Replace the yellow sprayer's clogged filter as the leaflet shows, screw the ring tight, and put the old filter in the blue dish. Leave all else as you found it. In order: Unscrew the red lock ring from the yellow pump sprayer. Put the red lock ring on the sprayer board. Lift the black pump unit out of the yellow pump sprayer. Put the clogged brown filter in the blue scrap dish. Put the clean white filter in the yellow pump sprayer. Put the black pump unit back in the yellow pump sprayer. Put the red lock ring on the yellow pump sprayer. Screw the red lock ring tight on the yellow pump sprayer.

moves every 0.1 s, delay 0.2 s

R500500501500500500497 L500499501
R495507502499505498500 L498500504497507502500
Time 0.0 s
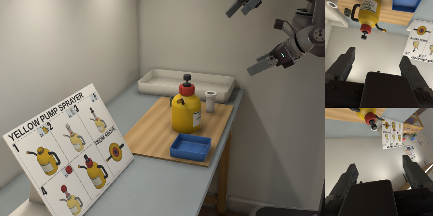C523 R573561635434557451543475413094e641466657 L575590547431558543450506413094e620488529

R486518504497514495495e478508499 L494502510492517505500
R477530505495523492500e464512495 L490503517487528508500
R469540508495530489495 L486504522483537511500
R468547510496534485500 L484505523482542513500
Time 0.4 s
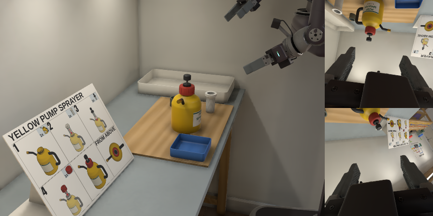C523 R567568636430560461524469408086e632469657 L573591551438559552432493427094e616489530

R470548510497535481497 L485505523483543515500
R477546508496532473500 L486505523484544516500
R484542504495527463496 L487505522485544517500
R488537502495525458500 L487504522486544517500
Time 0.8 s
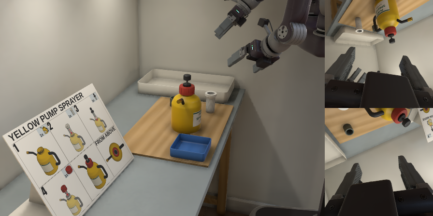C523 R554589640439578490470465411078e615478649 L566593561464564568408464486094e606491535

R490533503497525458500 L487505521488543517500
R488534504496527463496 L486505520489542517500
R485536499490532471500 L486505519490543518500e476507518
R484539493483537480496 L486505520491544519500e474505519
